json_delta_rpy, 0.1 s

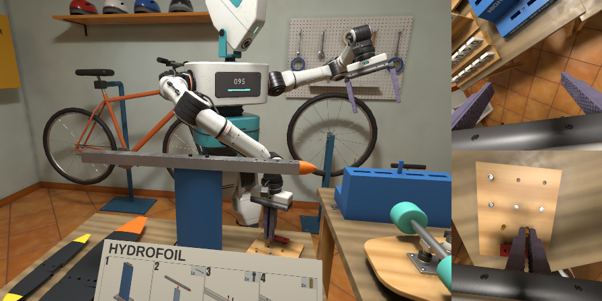R 443 -41 59, 0 0 -100, -86 -51 0, 7. L 458 393 480, 34 8 -94, -80 -50 -33, 128. Base. Camera 1102 -547 588, -86 44 -27, 46 89 1

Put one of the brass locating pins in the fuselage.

{"right": {"position": {"x": 2.4, "y": -3.1, "z": 20.6}, "rotation": {"roll": 0.1, "pitch": 0.1, "yaw": -0.5}, "grip": 0.00}}
